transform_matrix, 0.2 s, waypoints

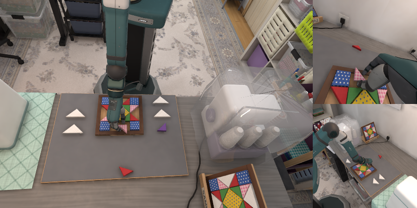R 594 151 44, 3 27 -96, 99 -12 0, 10, tips 15 29 124, 15 66 126, 6 43 72. Base. Camera 937 280 782, -56 -1 -83, -23 96 14
matrix: 0.116 0.993 0.032 0.594 0.955 -0.121 0.270 0.151 0.272 0.000 -0.962 0.044; gripper: 0.010; thumb: 0.015 0.029 0.124; index: 0.015 0.066 0.126; middle: 0.006 0.043 0.072
base: 0.000 0.000 0.000

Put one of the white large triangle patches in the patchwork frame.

matrix: 0.126 0.991 -0.038 0.596 0.962 -0.113 0.248 0.154 0.241 -0.068 -0.968 0.044; gripper: 0.011; middle: 0.007 0.043 0.073
